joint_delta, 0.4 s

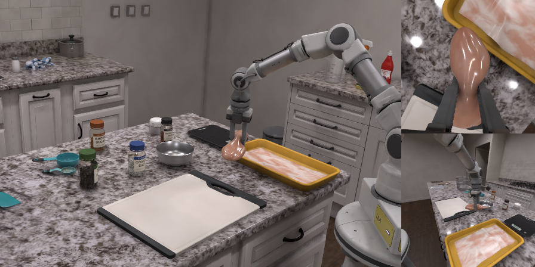R joints 65 50 36 84 140 -57 90, 427 -408 1029, -3 -10 -99, -95 30 0, 27. Torso joints 403. Camera 576 1142 1639, -1 -94 -35, -100 -1 6

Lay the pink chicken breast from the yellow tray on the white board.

R417489523538482512512492
